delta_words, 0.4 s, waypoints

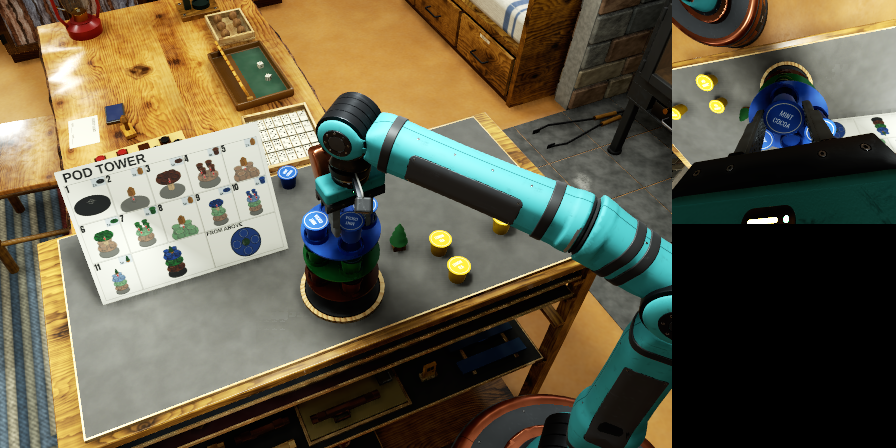R 7 821 729, 0 100 -1, -90 0 -44, 50. Camera 1097, -2 75 66, 100 2 0

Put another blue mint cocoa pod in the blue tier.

R down 14 close 2
